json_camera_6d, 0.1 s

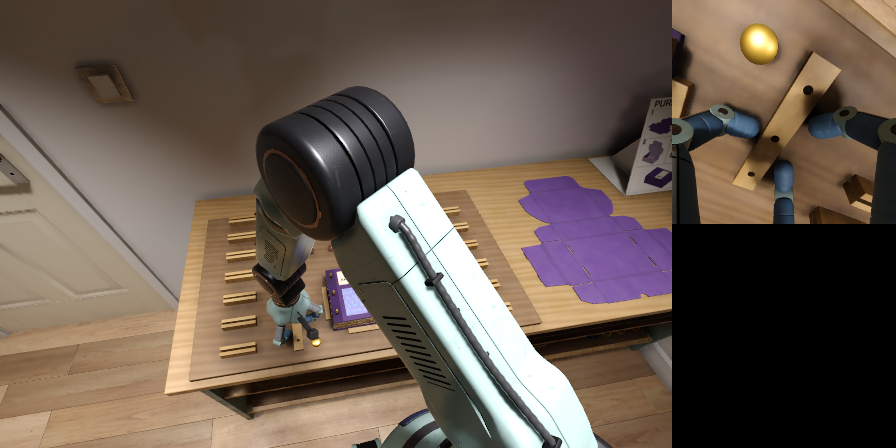R -104 240 765, -1 62 78, -99 12 -10, 46, tips 0 -31 133, 27 15 132, -27 15 133. Base. Head -9 52. Camera 765, 0 -62 -78
{"arm": {"position": [-0.104, 0.240, 0.765], "rotation": [0.160, 0.773, -0.614, -0.987, 0.121, -0.105], "gripper": 0.046, "thumb": [0.000, -0.031, 0.133], "index": [0.027, 0.015, 0.132], "middle": [-0.027, 0.015, 0.133]}, "base": [0.000, 0.000, 0.000], "head": [-0.149, 0.900]}

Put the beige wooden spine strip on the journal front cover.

{"arm": {"position": [-0.104, 0.241, 0.767], "rotation": [0.160, 0.773, -0.614, -0.987, 0.121, -0.105], "gripper": 0.046, "thumb": [0.000, -0.031, 0.133], "index": [0.027, 0.016, 0.132], "middle": [-0.026, 0.015, 0.133]}, "base": [0.000, 0.000, 0.000], "head": [-0.149, 0.900]}
